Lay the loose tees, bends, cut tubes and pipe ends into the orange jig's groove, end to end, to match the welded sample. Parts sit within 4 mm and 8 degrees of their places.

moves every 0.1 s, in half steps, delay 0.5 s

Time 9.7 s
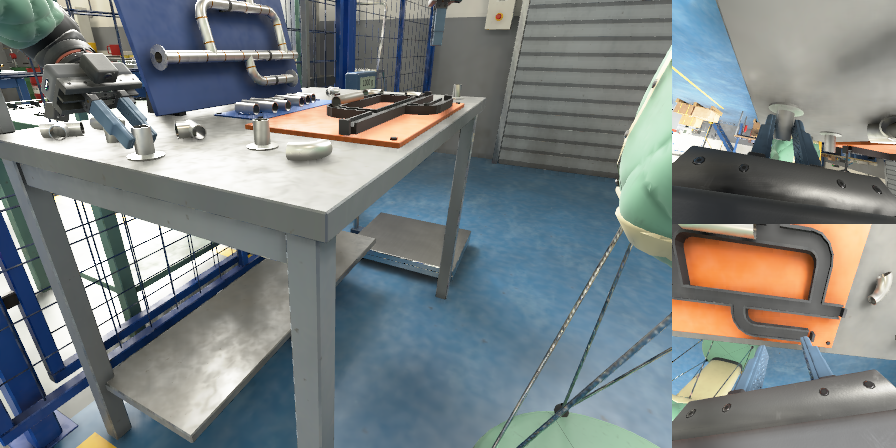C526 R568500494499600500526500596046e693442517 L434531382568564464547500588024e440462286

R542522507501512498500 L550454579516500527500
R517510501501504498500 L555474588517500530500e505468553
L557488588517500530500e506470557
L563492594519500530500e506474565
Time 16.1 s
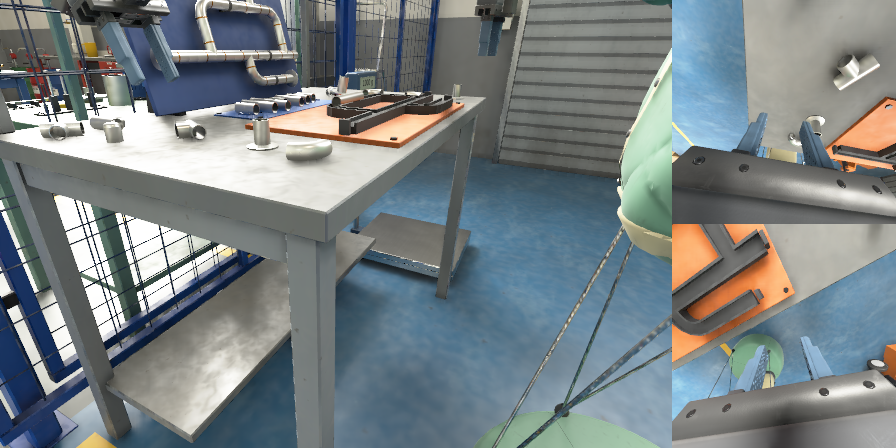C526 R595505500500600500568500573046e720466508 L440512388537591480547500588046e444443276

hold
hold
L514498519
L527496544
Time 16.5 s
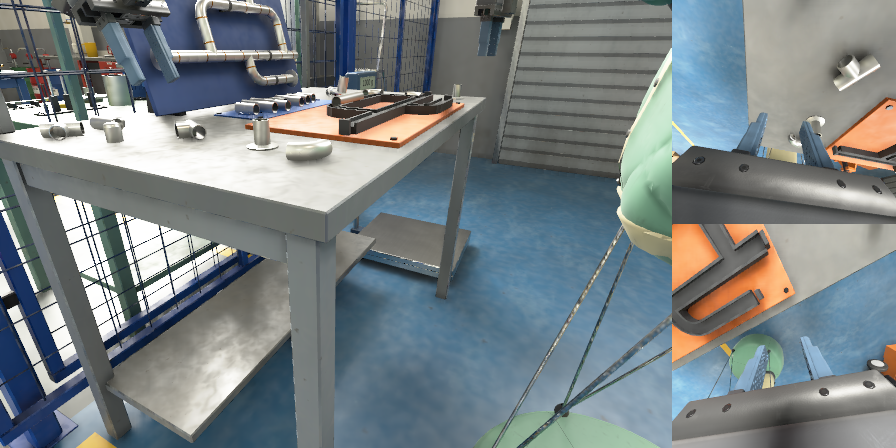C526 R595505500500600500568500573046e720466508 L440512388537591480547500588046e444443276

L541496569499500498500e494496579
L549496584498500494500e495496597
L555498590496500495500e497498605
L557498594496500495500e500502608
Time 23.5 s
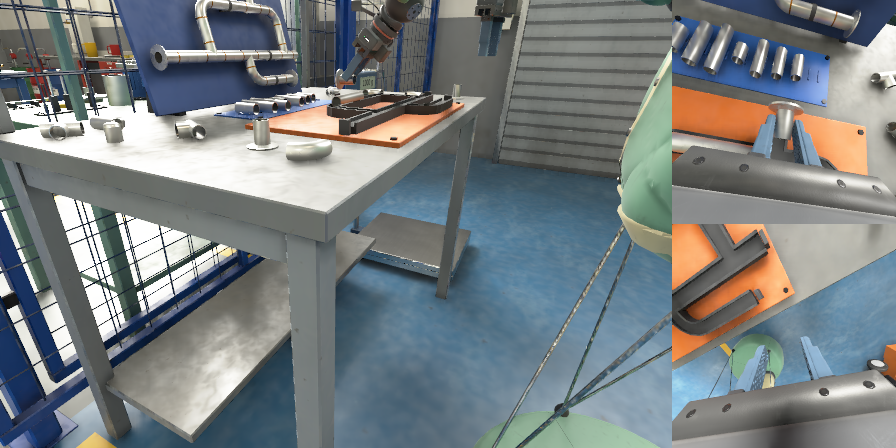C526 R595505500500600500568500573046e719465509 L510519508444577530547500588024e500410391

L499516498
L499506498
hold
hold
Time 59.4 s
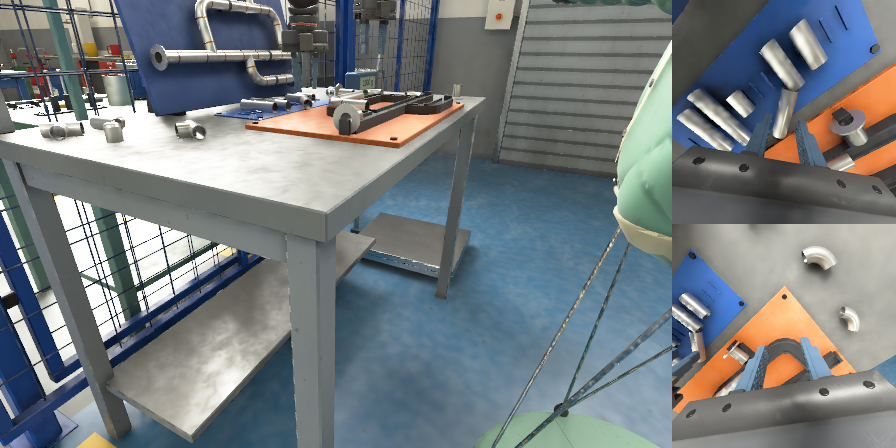C526 R529505535500600500584500555046e655458528 L483525503500600500598500518034e468449377

hold
hold
hold
L501510498e511514516
L501522498500498500500
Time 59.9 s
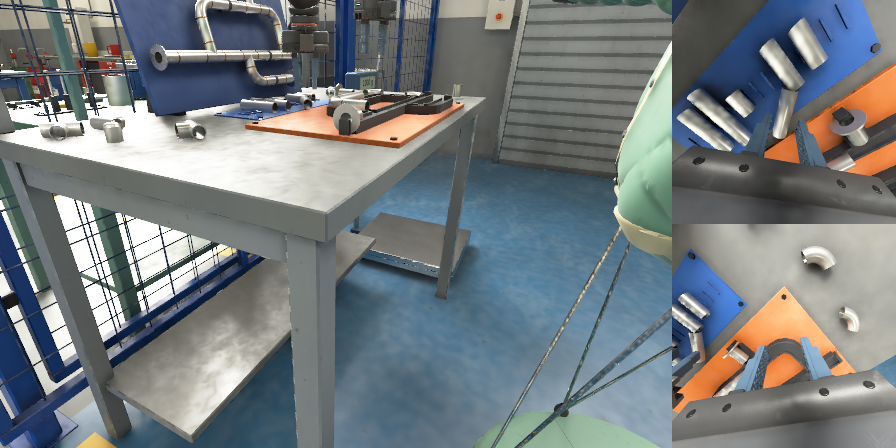C526 R529505535500600500584500555046e655458528 L483525503500600500598501518034e468449377

L501530498
L499532498
L499526498
L501514498
hold
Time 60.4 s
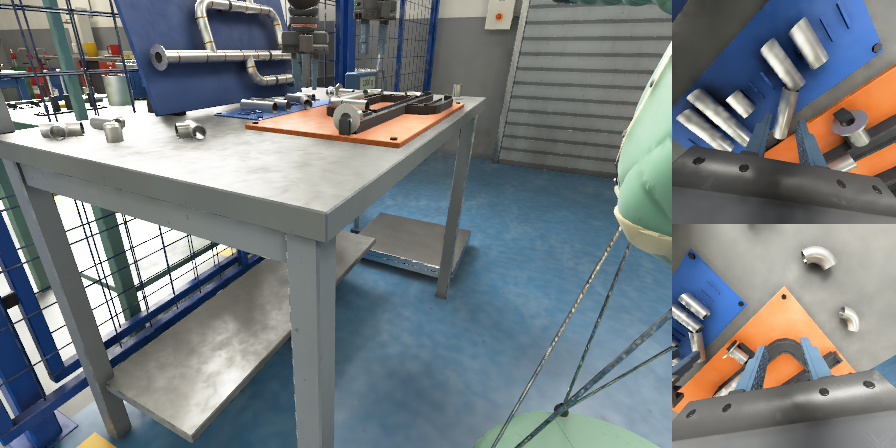C526 R529505535500600500584500555046e655458528 L483526503499600500598501518034e468449378

hold
L499496496502500499466
L499498496
hold
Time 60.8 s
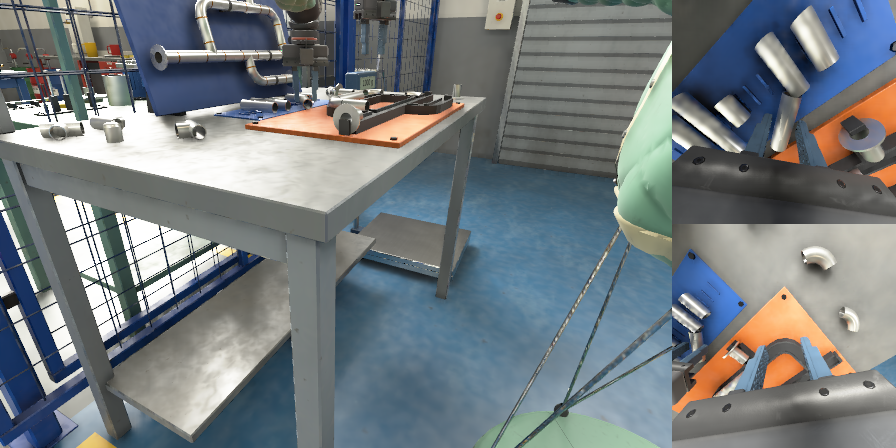C526 R528505535500600500584500555046e655458528 L483533503500600500598500518034e468453378

hold
hold
hold
hold
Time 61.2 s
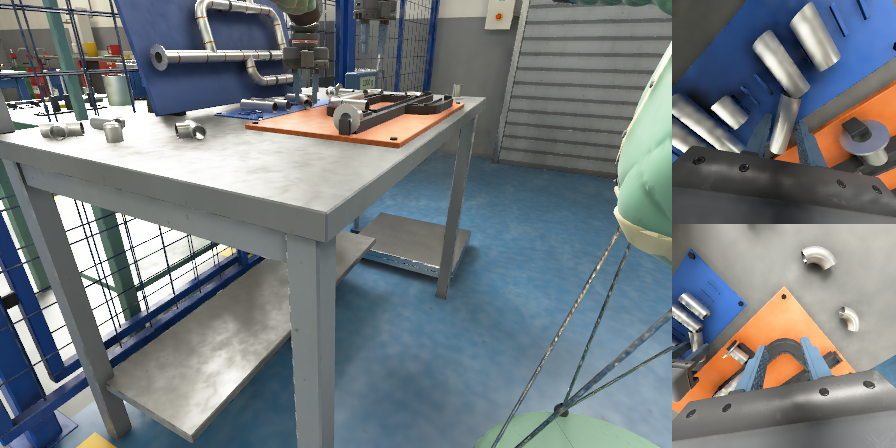C526 R529505535500600500584500555046e655458528 L483534503500600500598500518034e468454378

hold
hold
hold
L502496499
hold
L501496498
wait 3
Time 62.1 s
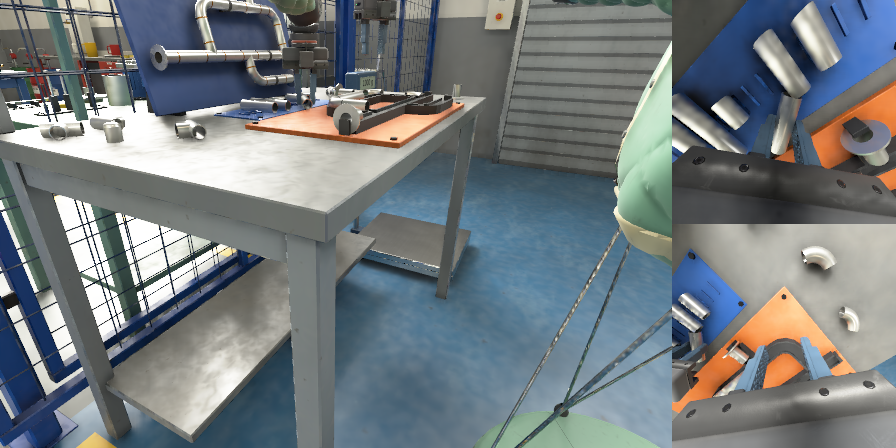C526 R529505535500600500584500555046e655458528 L483534503500600500598500518024e467454378

L502494487
L504490478
L502466479e499492498
L503440482e504478501
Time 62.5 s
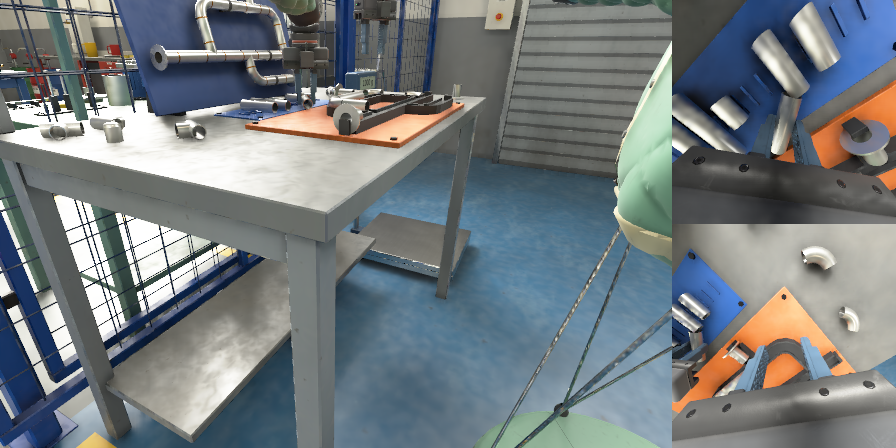C526 R529505535500600500584500555046e655458528 L483534503500600500598500518024e468454378

L510416476500506500500e500470494
L518414461500512500500e492470481
L528426438500520500500e483466463
L537452414498524499500e476476453
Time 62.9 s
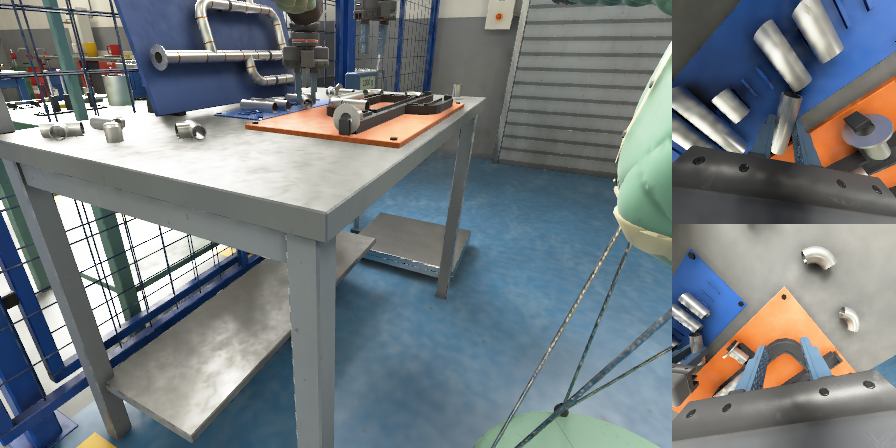C526 R529505535500600500584500555046e655458528 L484533500500600500598500519024e466453376

L542472402498526499500e469486444
L546486399499528498500e469494444
L546492399499528498500e472496448
L546496399498528501500
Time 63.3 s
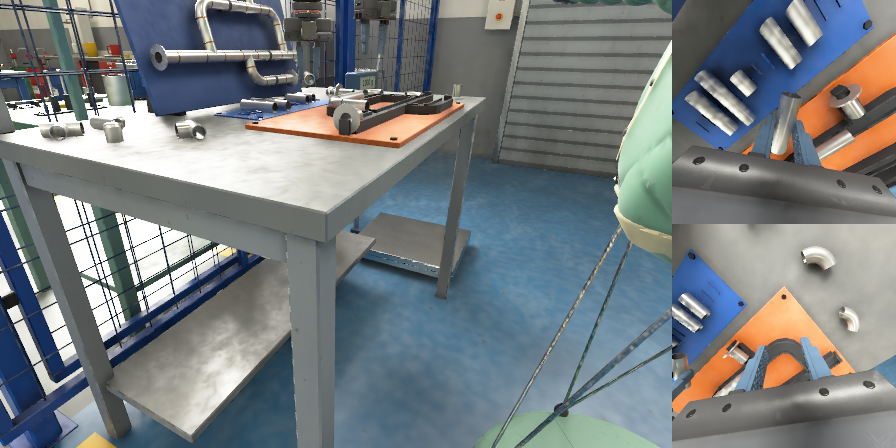C526 R529505535500600500584500555046e655458528 L486517494499600501599501513024e464444371

L548496399498528501500
L549498396499528498500e477504448
L547500397499528498500e476506447
L545504397499528498500e480508452
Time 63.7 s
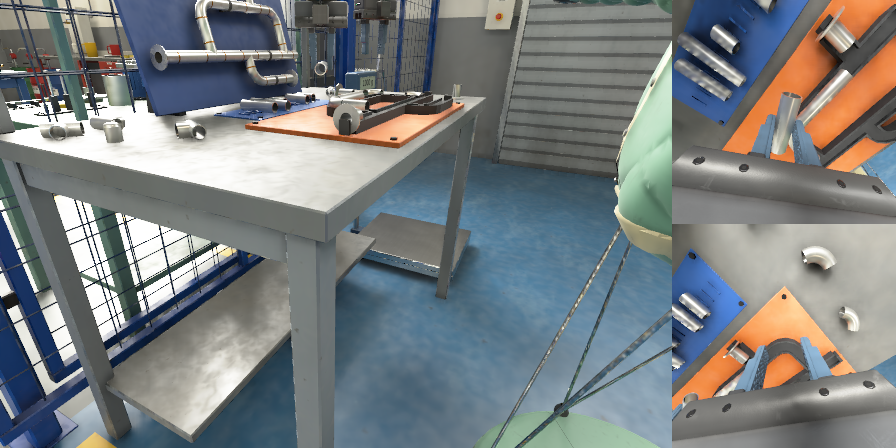C526 R529505535500600500584500555046e655458528 L497512472500600501600500490024e457437353

L546514401498528499500e481512458
L543522406498526501500e483516463
L535532427500518500500e484526473
L522536454499508498500e489528491
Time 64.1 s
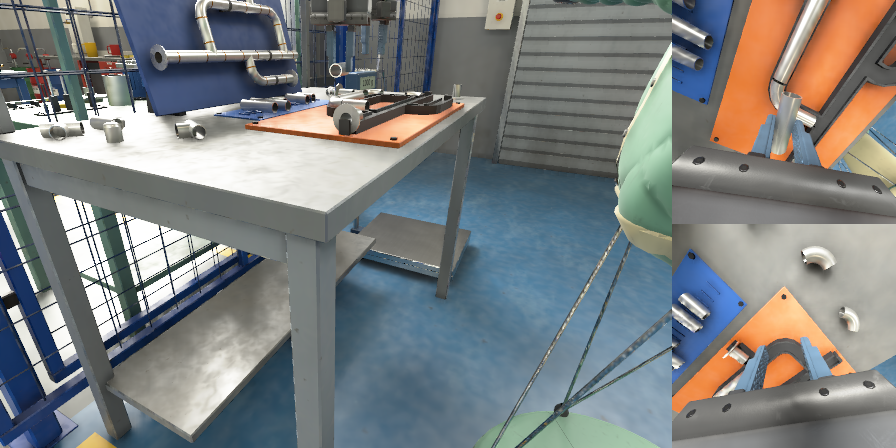C526 R529505535500600500584500555046e655458528 L507512452500600501596501471024e452435339

L510526476498504499500
hold
L501498498
hold
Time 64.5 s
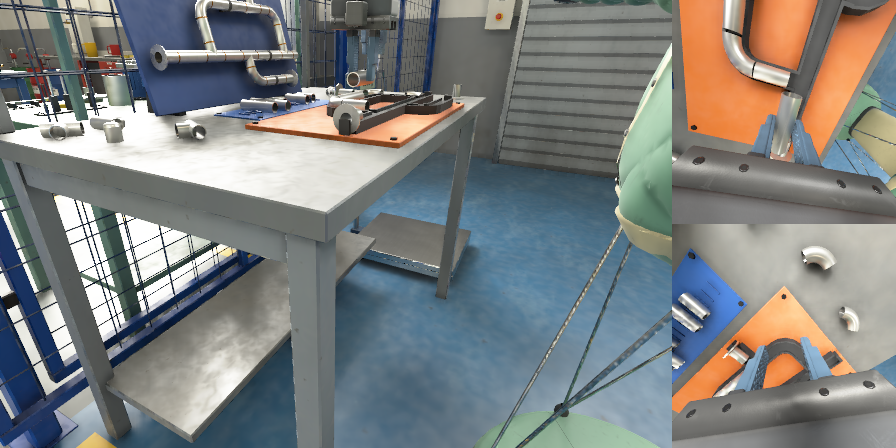C526 R529505535500600500584500555046e655458528 L516515435499600501589501455024e449435332

L499498498
L499512498
L499526498
L498532494
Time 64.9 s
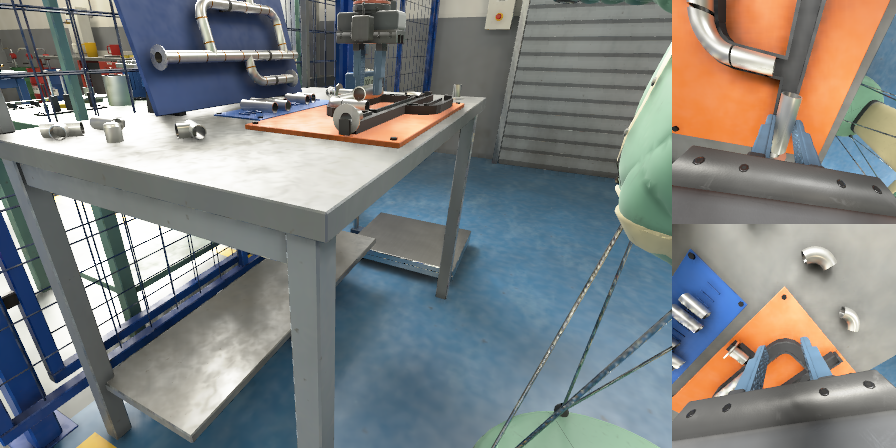C526 R528505535500600500584500555046e655458528 L518520431500600500588500453024e448438330

L495530491
L495524491
L498516492
L501508496
hold
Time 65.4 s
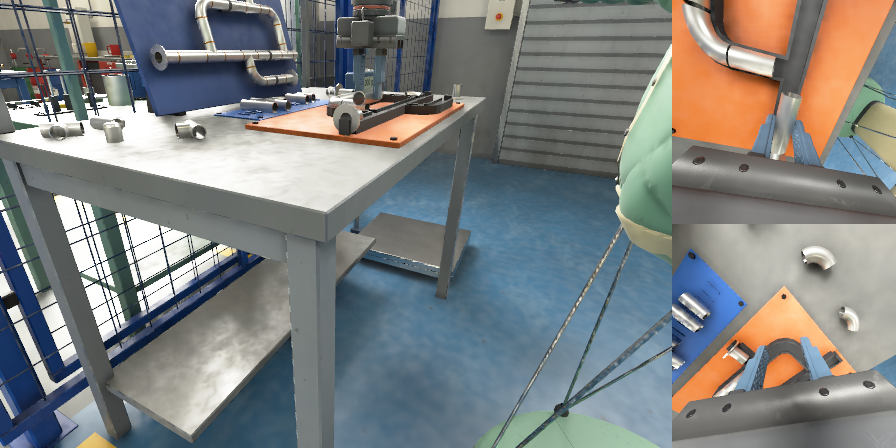C526 R529505535500600500584500555046e655458528 L517523431500600500588500453024e447440330

hold
L501498498500500500510
hold
hold
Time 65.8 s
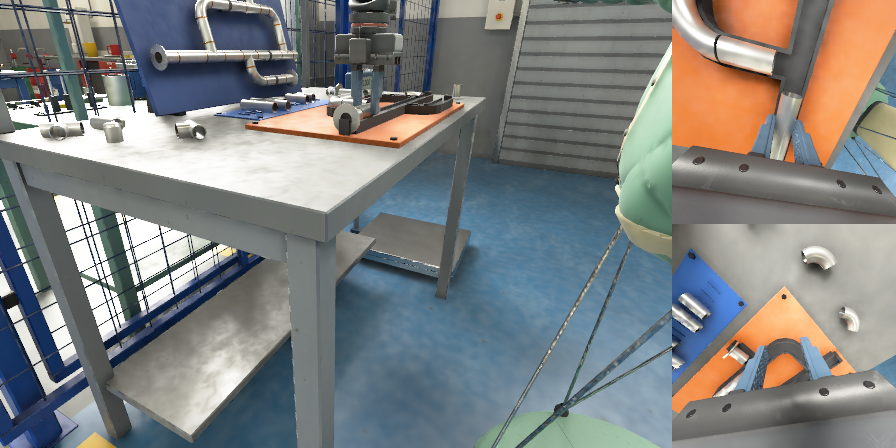C526 R528505535500600500584500555046e655458528 L517529430500600500588500453024e446443330

hold
R498496494 L499494498
R483496476 L499474498e502490501
R464496454 L499448496500502500500e505476494
R444496431 L495420491500514500500e503468482
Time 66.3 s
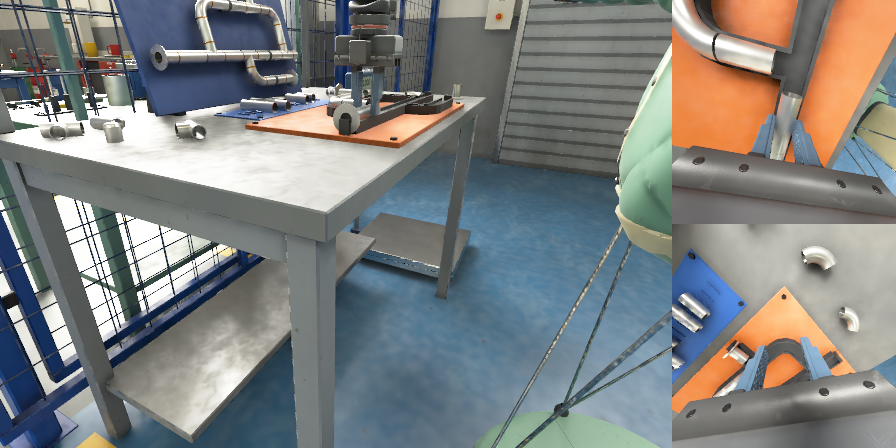C526 R529505535500600500584500555046e655458528 L517529430500600500588500453032e446444330

R435496419 L489404482500528500512e502468470
R426496409 L473400466502544499500e497470447
R426496409 L460412447500556500500e486490425
R425496407 L444434431500560500500e481506408
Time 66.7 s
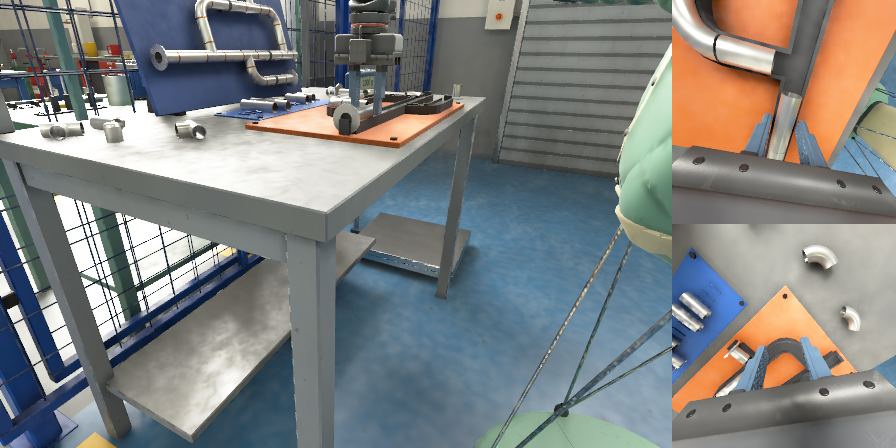C526 R527505534500600500584500554046e654458528 L517528430500600500588500453034e447442329

R428496411 L438460422500560500500e481520399
R429498412 L432478416500560500500e483530392
R429498412 L431490414498560501500e485540392
R429498412 L429496414498560501500e491540392
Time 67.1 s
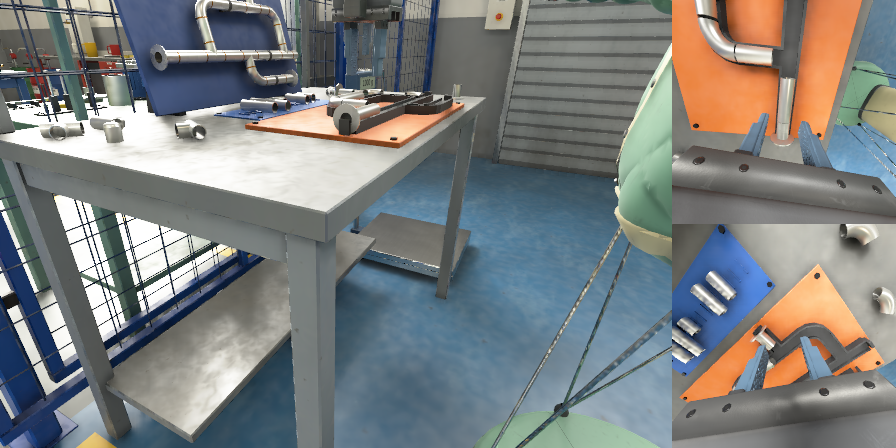C526 R515505518500600500584500555046e640456527 L514510427500600500578500437046e447434321

R429498412 L429498414500560500500e497542390
R431498412 L429498414500558500500e503540389
R431496412 L431500414500558500500e509540393
R429498412 L431504414501560502500e514544398
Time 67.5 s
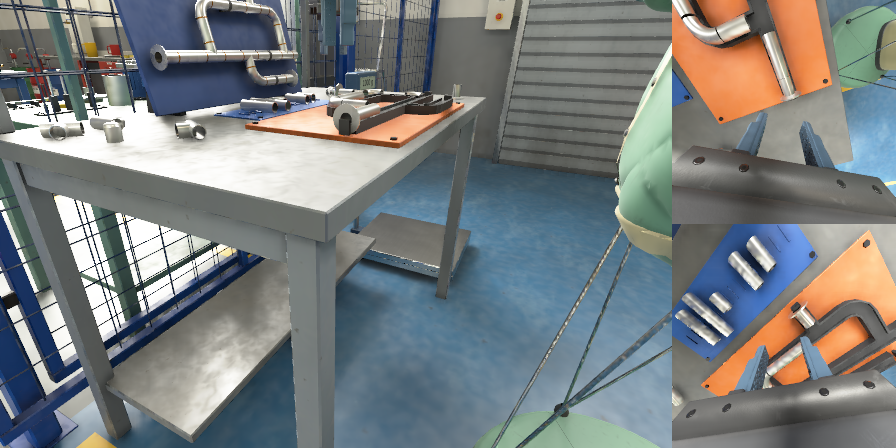C526 R499505499500600500584500554046e623454525 L501500411500600501543500410046e444436298

R426496411 L432510418501556502500e517544401
R429498412 L448520436498538501500e514534427
R431498414 L469522459498520501500
R432498416 L487514483
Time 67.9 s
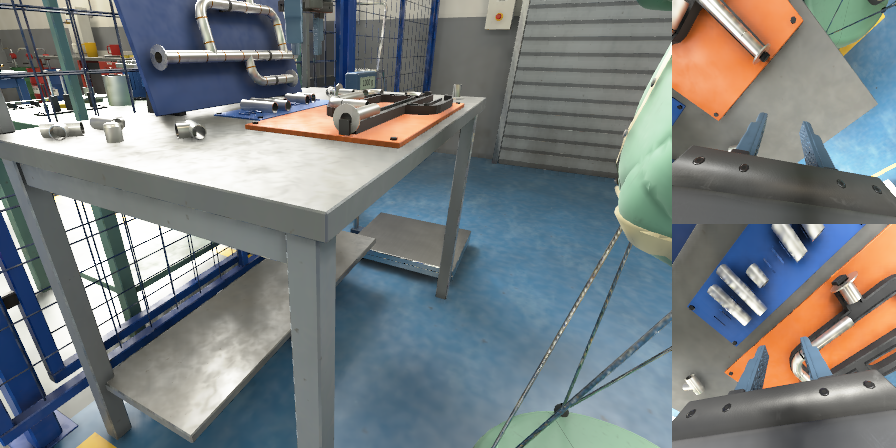C526 R484505480500600500584500555046e604452519 L486500392501600500501500400046e444444273

R430498416
R429498414
R431502414 L504496499
R434512415
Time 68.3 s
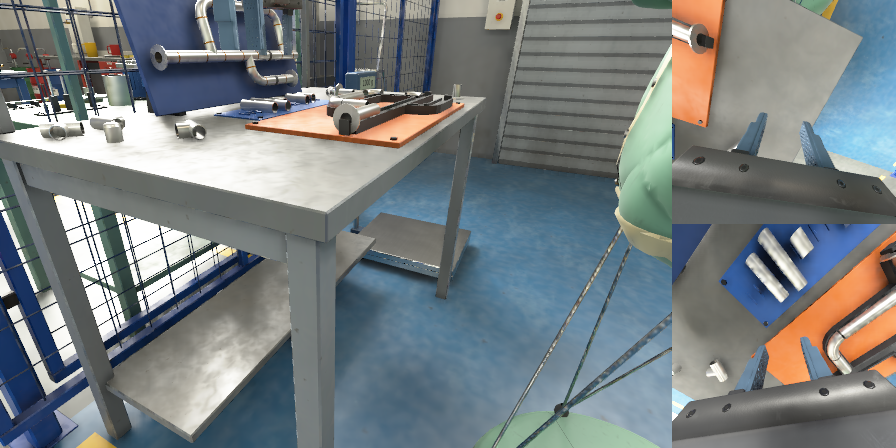C526 R467505458501600500584499555046e581451508 L472503374501600500463501407046e449453250

R434528417
R445552433
R457574444
R474576468
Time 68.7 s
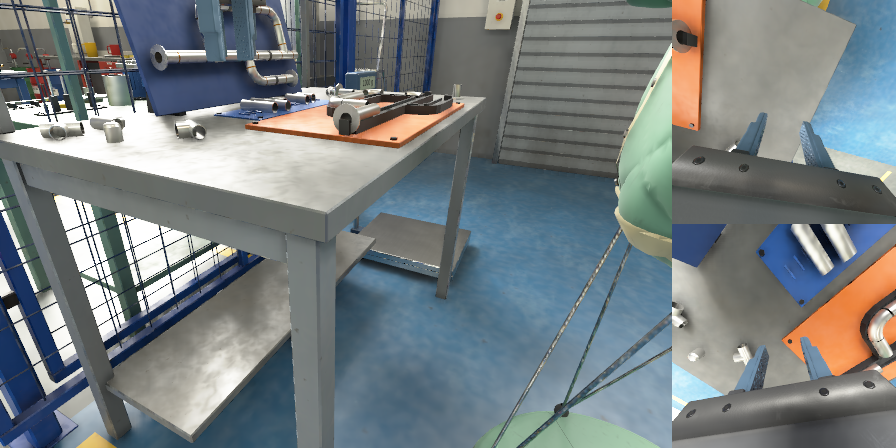C526 R454505442501600500584499554046e567451499 L471505373500600500461500408046e450453249

R490562486
R501536496
R503510497
hold
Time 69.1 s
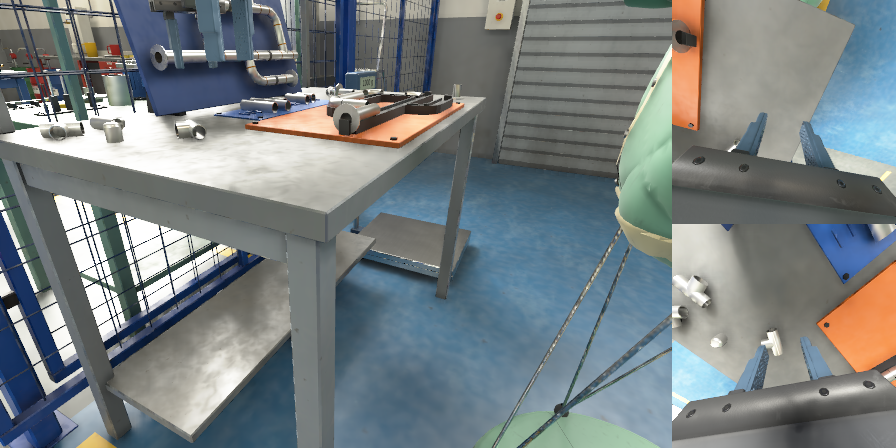C526 R439514423501600500584499555046e549457483 L471505372500600500461500408046e450453249

hold
hold
L502498501
R505498503 L503498503
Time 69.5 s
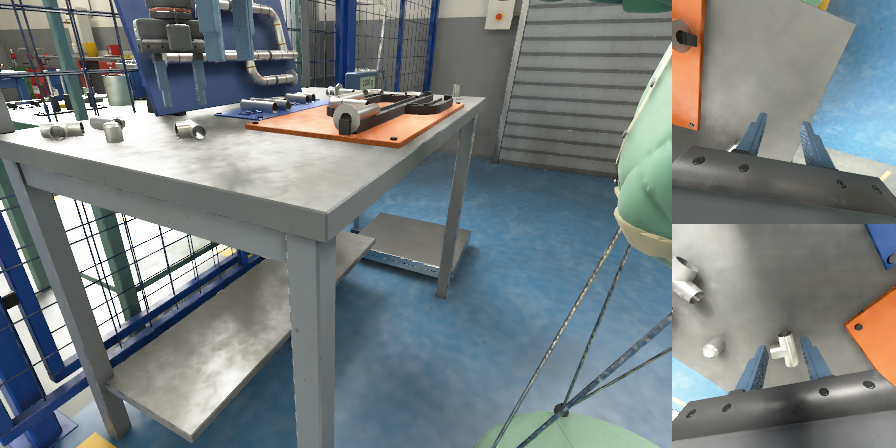C526 R436525420501600500584499555046e547461482 L471505373500600500461500408046e450453249

R506498505 L506498505
hold
hold
hold
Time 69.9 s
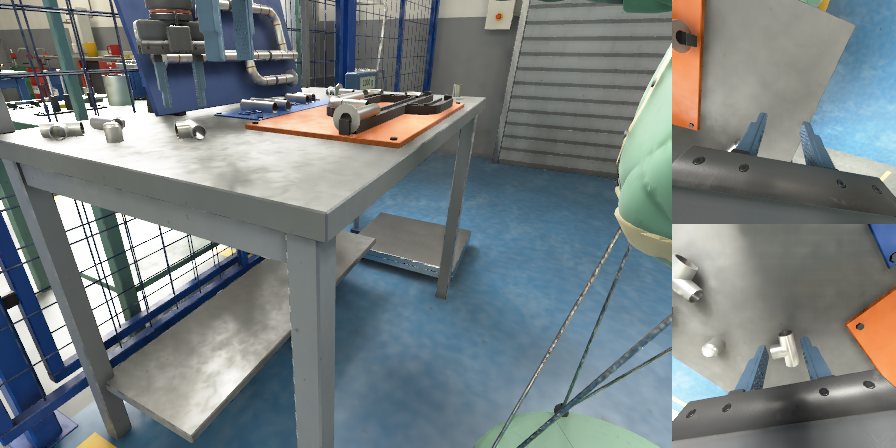C526 R436525420500600500584500555046e547461482 L471505373500600500461500408046e450453249

R504510499
R504524501500498500500
R503536503
R502534501
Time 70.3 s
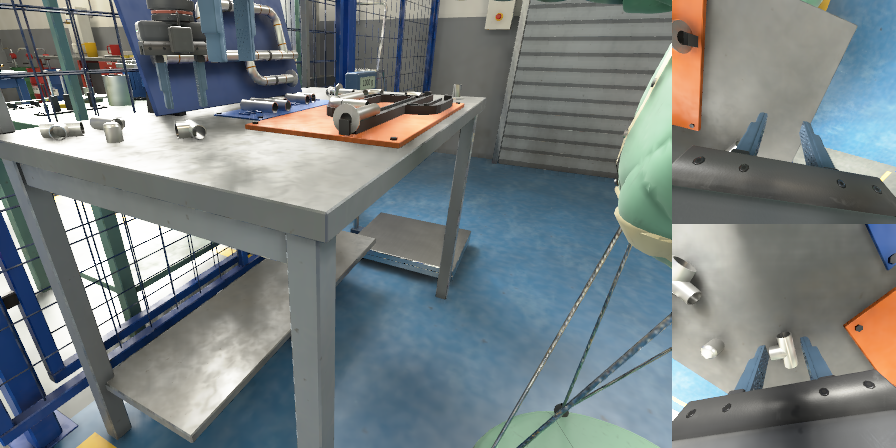C526 R437525421500600500584500555046e547461482 L471505373500600500461500408046e449453250

R502528499
R502516499
hold
hold
R504496499500500500460
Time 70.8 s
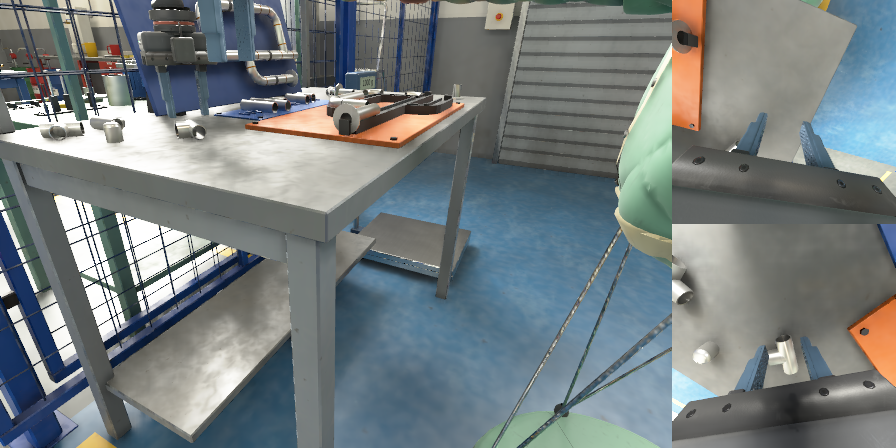C526 R437531421500600500583499555046e547465482 L471505373500600500461500408046e449453250

R504498499500500500460e491504490
R502498501500500500460
R502496501500500500469
hold
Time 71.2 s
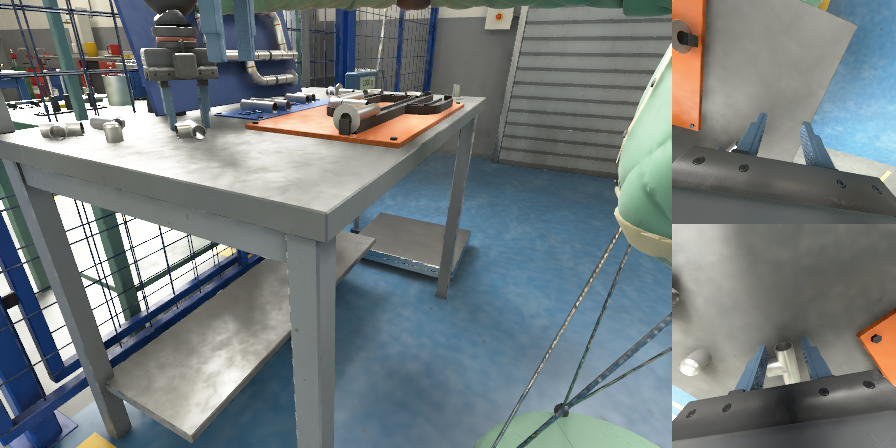C526 R437535421500600500583500555046e547466482 L471505373500600500461500408046e449453250

hold
hold
hold
hold
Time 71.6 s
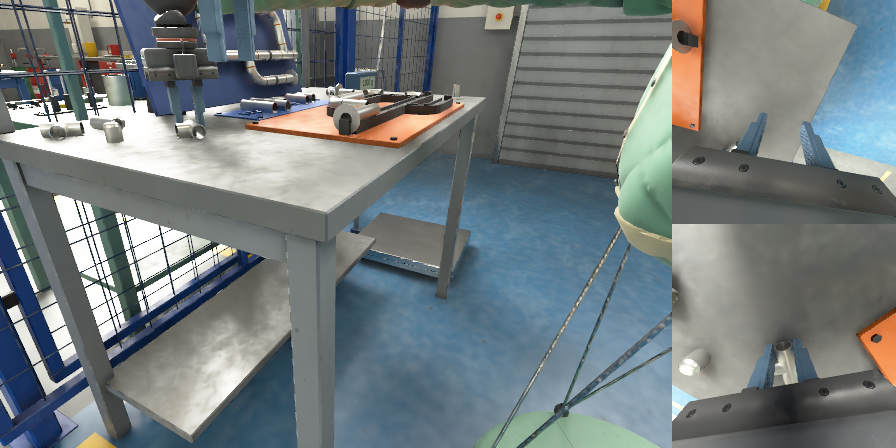C526 R437535421501600500583499555024e547466482 L471505373500600500461500408046e449453250

hold
R502470499
R505442503
R517416514501506502500
R533408528500514500500
R554422549500522500500
R568442563498526501500
R579466573498528501500
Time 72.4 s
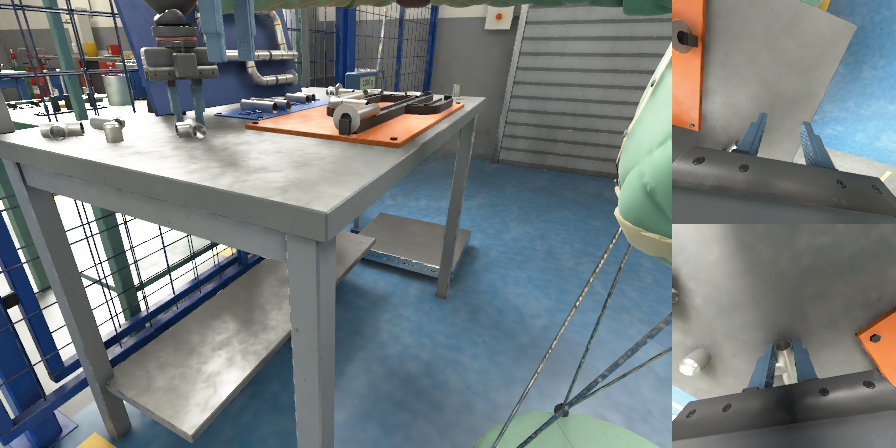C526 R437533421501600500583499555024e547465482 L471505373500600500461500408046e449453250

R582480574499528498500
R583492576499528498500
R582496574499526498500
R583498576500526500500e579500548
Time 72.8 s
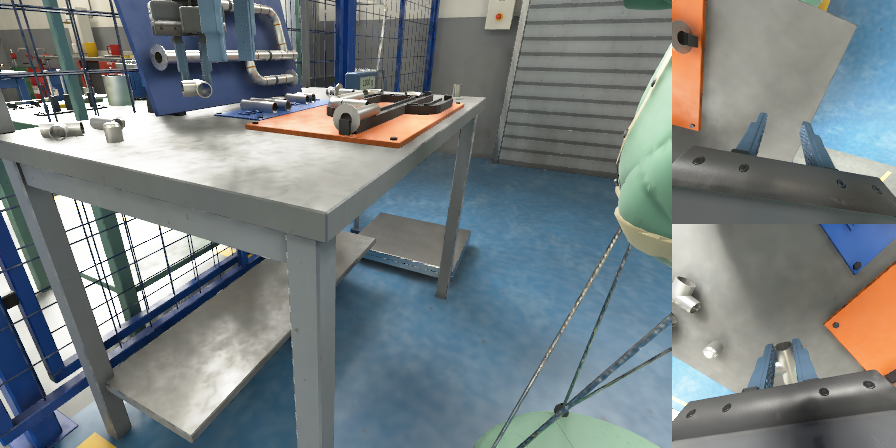C526 R443517427500600501588500547024e554456488 L471505373500600500461500408046e449453250

R585496577500528500500
R586496579500528500500
R585496577499528498500 L502496501
R583498578499528498500
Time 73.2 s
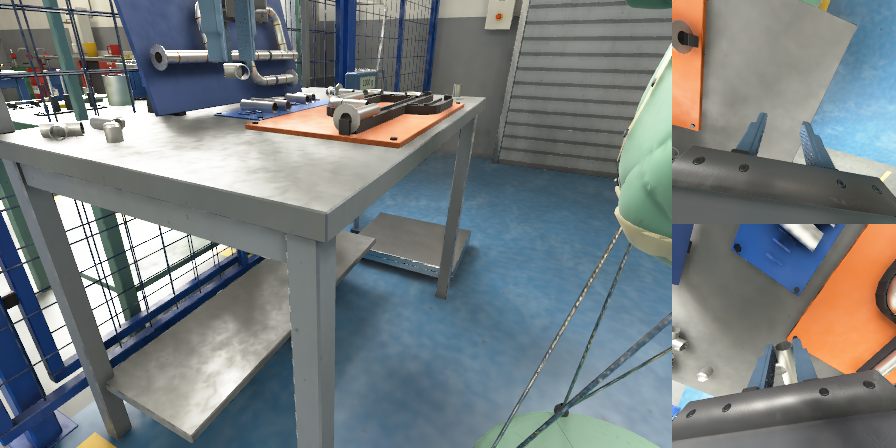C526 R459512442500600500596500529024e571453502 L471505373500600500461500408046e449453249

R583496578500528500500
R583498576500528500500e585506527
R582496574499528498500e584504523
R584496575499528498500e585510521
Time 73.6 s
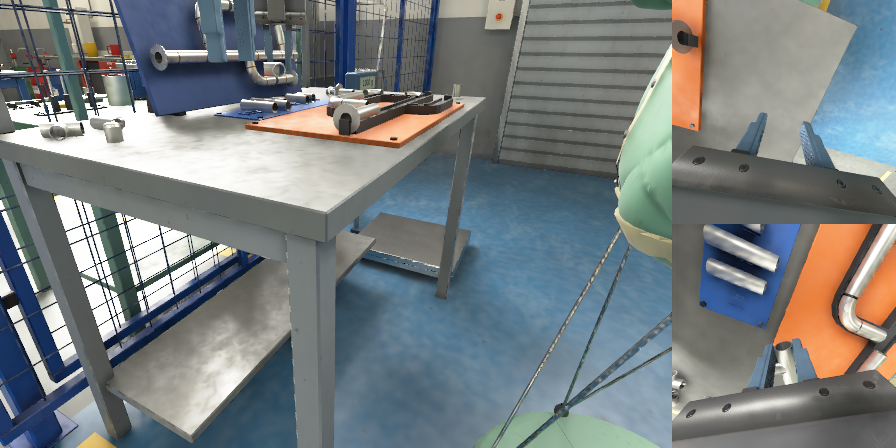C526 R476512459499600500600501509024e590452513 L471505373500600500461500408046e449453249

R582496574500526500500e584512517
R583500578500528500500e587510514
R583502578500526500500
R583510576500526500500
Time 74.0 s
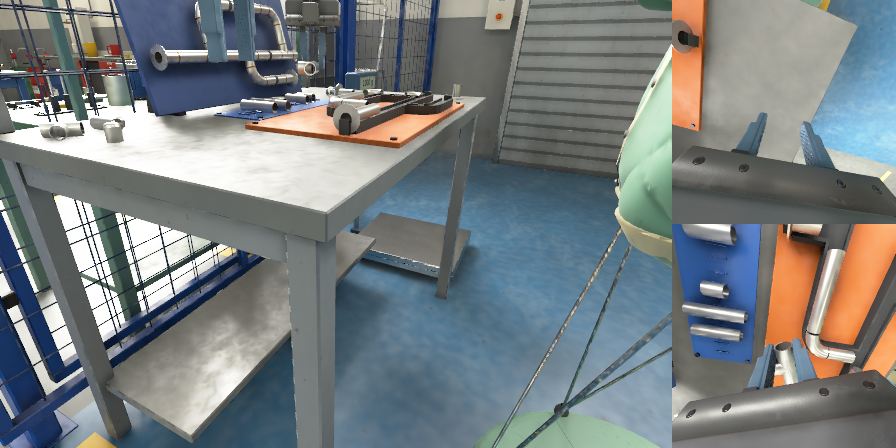C526 R494512478500600500599500486024e616453523 L471505373500600500461500408046e449453249

R579518571500522500500
R559530554500514500500
R537536533500508500500
R517526514
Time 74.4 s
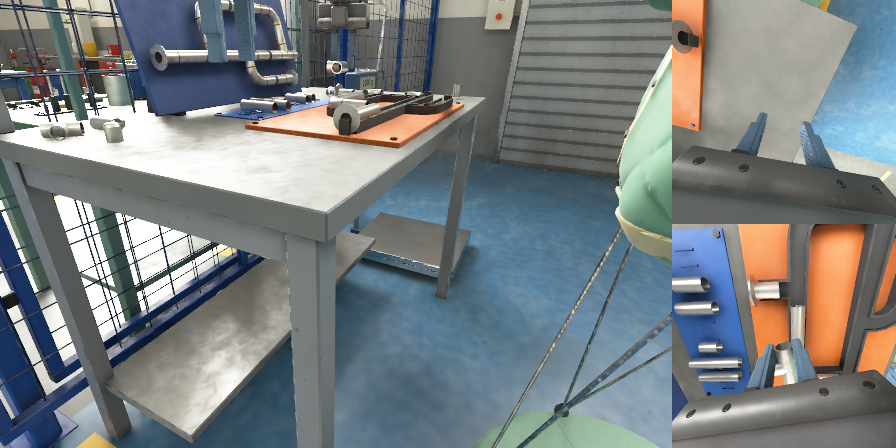C526 R509512492500600500595500469024e631454526 L471505373500600500461500408046e449453249

hold
R501496498
hold
hold
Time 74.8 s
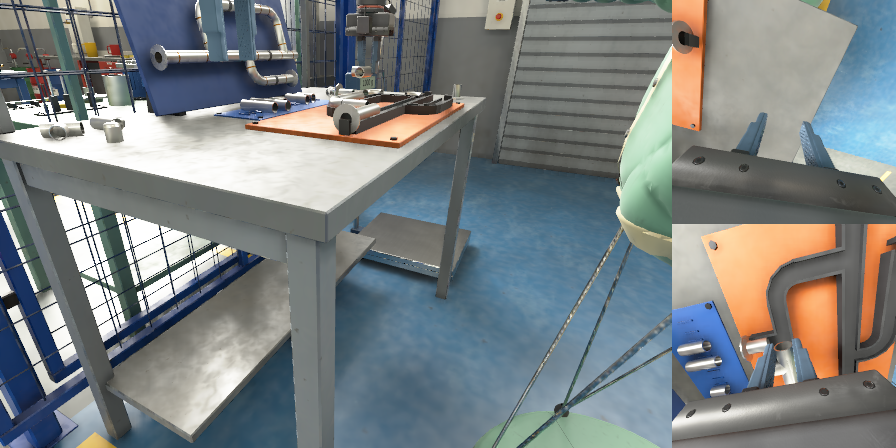C526 R524516507500600500589500455024e649458528 L472505373500600500461500408046e449453249

hold
R499496498
R499496496
hold
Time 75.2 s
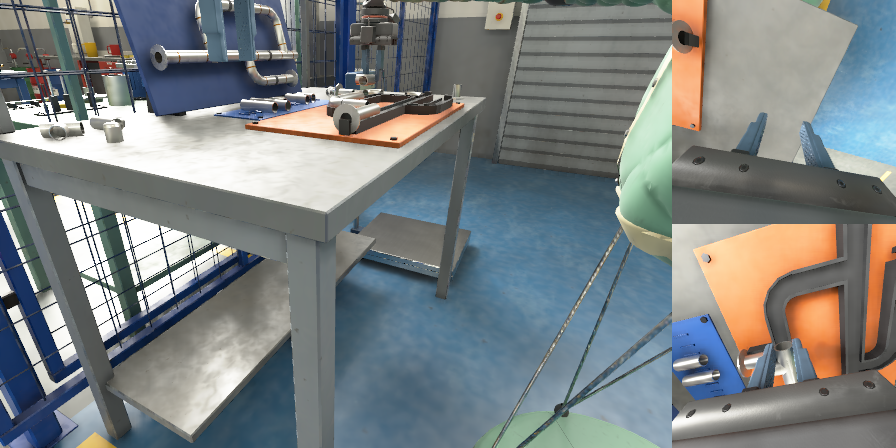C526 R526520509500600500588500453024e651460528 L471505374500600500461500408046e449453249

hold
hold
R502502501
R505510503
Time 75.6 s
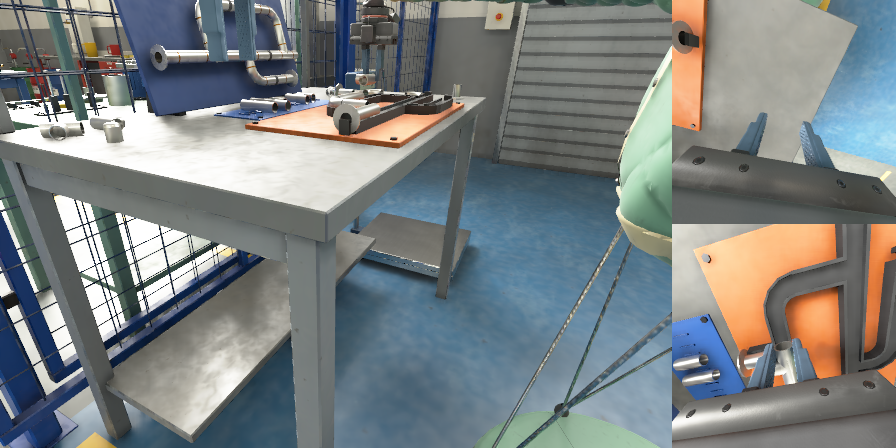C526 R526520509500600500588500453024e651460528 L471505374500600500461500408046e449453249

R505522503
R502526499e484506501
R492520494
R485508490
R489506491
